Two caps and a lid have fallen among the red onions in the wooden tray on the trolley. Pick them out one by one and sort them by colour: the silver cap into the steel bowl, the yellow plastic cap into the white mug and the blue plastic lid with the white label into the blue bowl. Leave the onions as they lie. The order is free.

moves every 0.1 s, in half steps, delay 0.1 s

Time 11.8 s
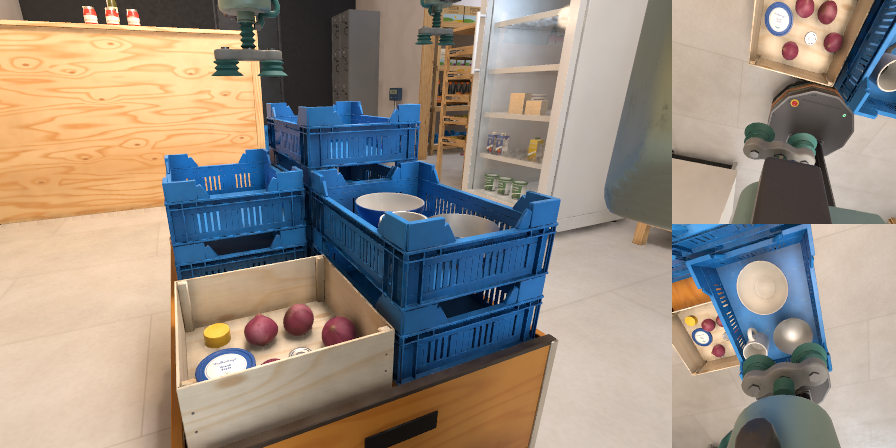C519 R545480438500600500592500539040e595407376 L478494359500600501592499538040e459405297

hold
R514500505 L496516502
R533500514 L490544507
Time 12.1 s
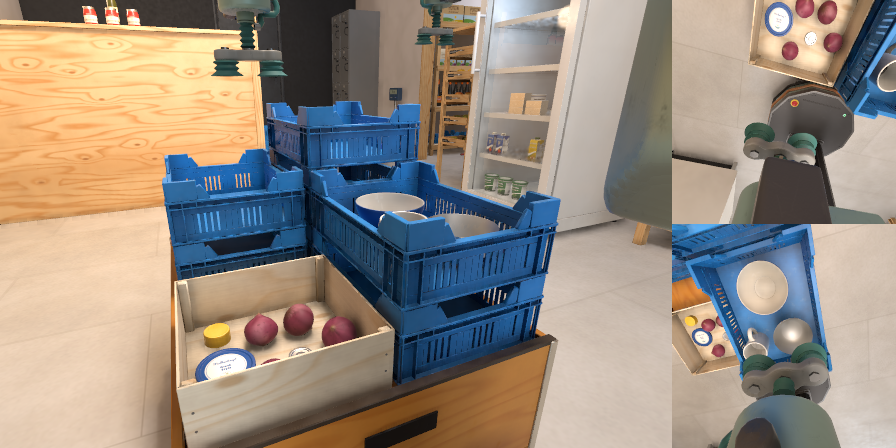C519 R546480438500600500592500539040e595407376 L478495360500600501592499538040e459405296

R549500521 L483574513500502500500
R558500524 L475594518500504500500
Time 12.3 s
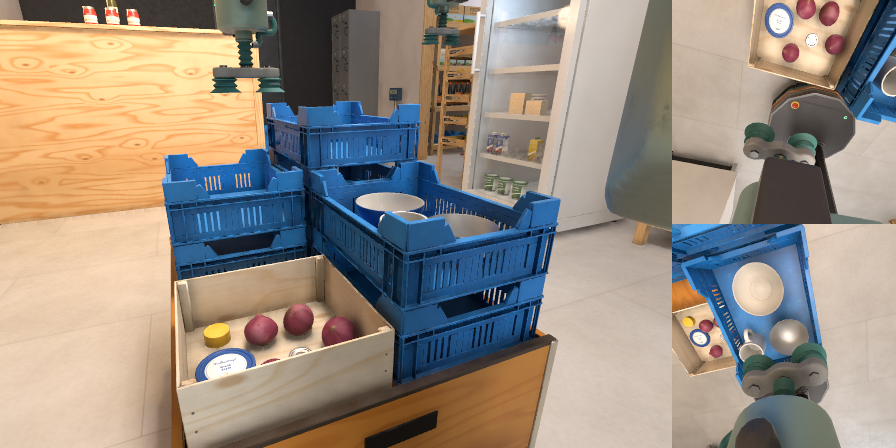C519 R550479440500600500592500539040e597406376 L477500360500600501592499538040e458407299

R562500526 L473606518
R562500524 L473606518500502500500
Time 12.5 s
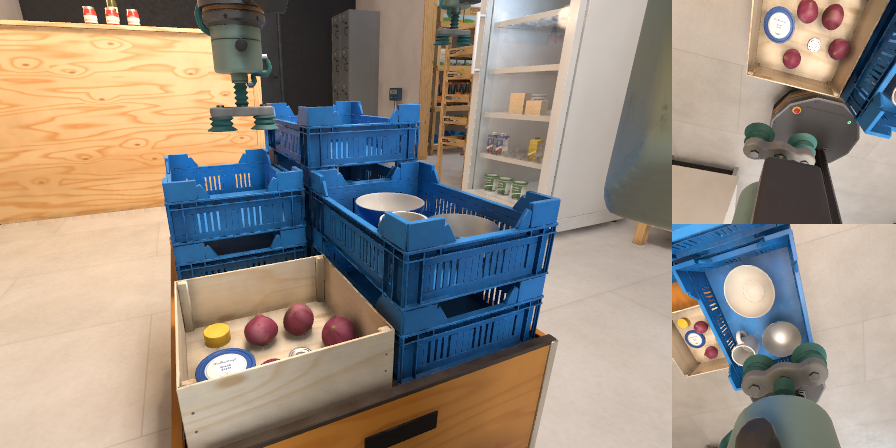C519 R556479443500600500592500539040e600405377 L474511363501600500593499537040e456411304

R557500522 L473608518500504500500e475566556
R549500521 L471608518e477572552
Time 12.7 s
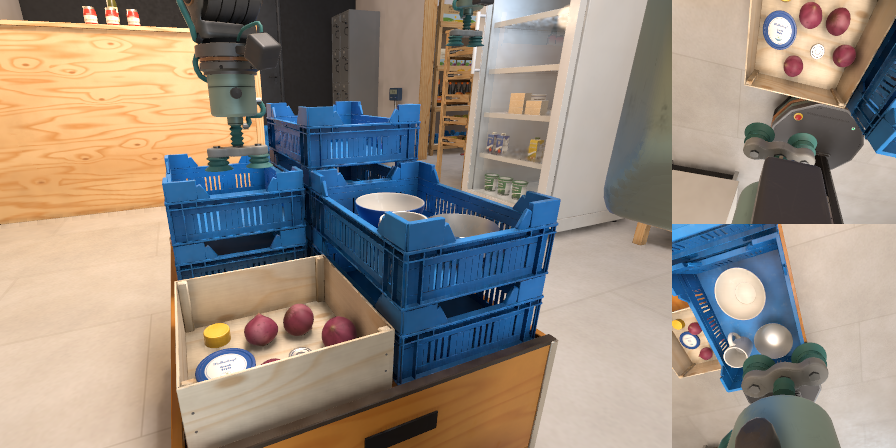C519 R563479445500600500592500539040e603405378 L471523365501600500593499536040e454417310

R533500514 L471610518502502502500e481572549
R514500505 L471608518502502502500
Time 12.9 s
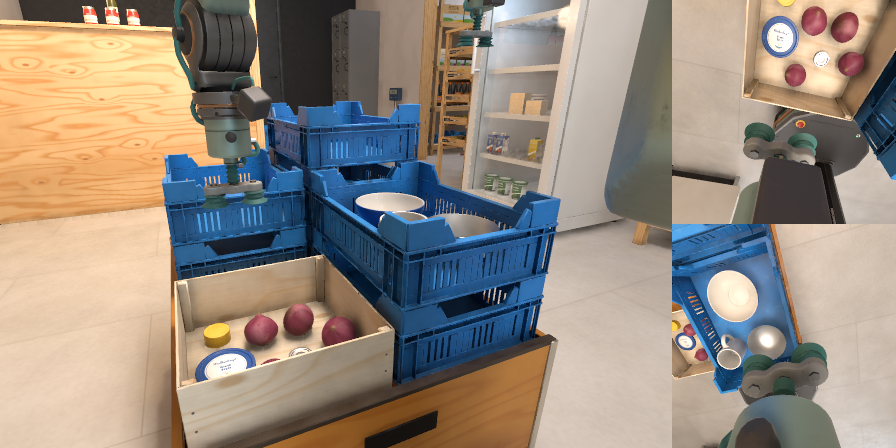C519 R568480447500600500592500539040e605404378 L468535366501600500594500535040e451425316

L473606518502504500500
L473608518
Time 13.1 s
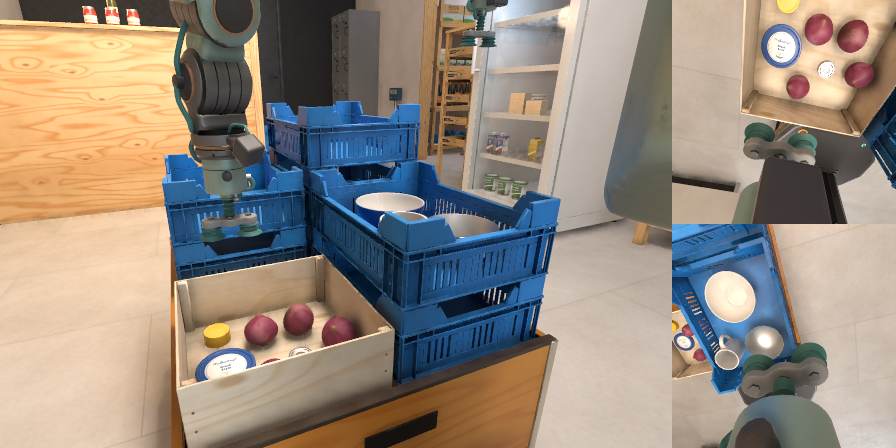C519 R569480448500600500592500539040e606404378 L465546368500600500594500534040e450432322

L473608520500502500500
L471608520500502500500
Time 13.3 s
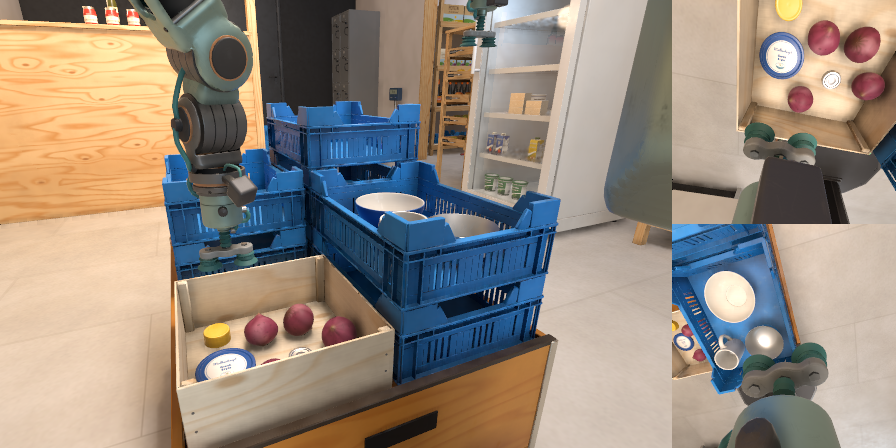C519 R569480448500600500592500539040e606404378 L462558370501600500594499533040e449441327

L471606520502504500500
L473604518
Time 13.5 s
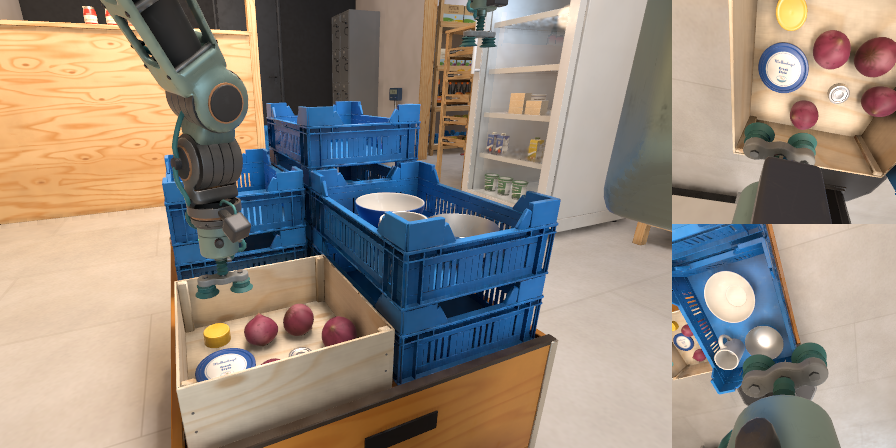C519 R569480448500600500592500539040e606404378 L459569372501600499595500532040e449450331

L477590515502502502500e505580522
L483568513
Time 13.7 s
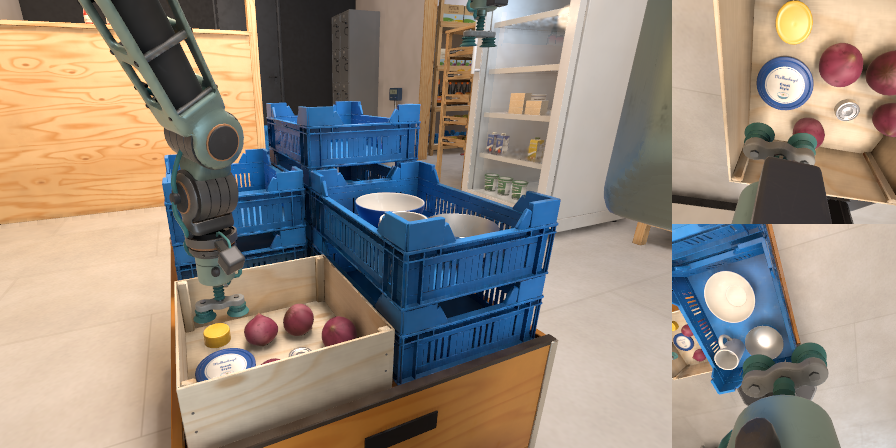C519 R568480448500600500592500539040e606404378 L456580374501600500595500531040e450459335

L489540509
L496516504
